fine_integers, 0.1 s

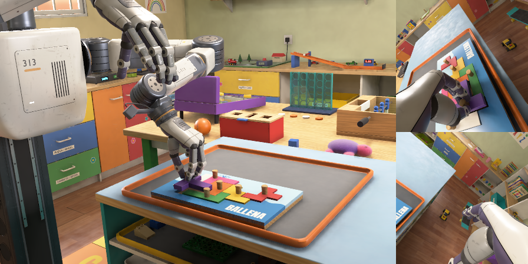R 609 -123 338, 0 0 -100, 100 0 0, 96, tips 15 -12 123, 21 106 124, 4 106 125, -13 107 122, -28 104 102. L 499 100 60, 0 0 -100, -99 -14 0, 5, tips 15 -36 124, 24 -55 126, 6 -57 125, -10 -42 58, -22 -41 53. Camera 1130 -653 431, -59 76 -26, 80 60 -6
60897,-12338,33846,-22214,-22214,-1,9600,1494,-1203,12307,2111,10564,12424,395,10633,12532,-1255,10668,12163,-2810,10437,10222,49919,10018,5985,-23746,20548,78,509,1538,-3618,12413,2436,-5528,12559,625,-5727,12509,-1002,-4234,5808,-2169,-4077,5279

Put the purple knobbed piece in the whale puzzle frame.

60897,-12346,33838,-22215,-22218,-1,9600,1492,-1200,12307,2112,10562,12425,393,10631,12533,-1256,10666,12164,-2810,10436,10223,49918,10017,5485,-23745,20550,80,0,1535,-4205,12202,2350,-5201,12453,616,-5439,12392,-1013,-4248,5793,-2139,-4078,5269
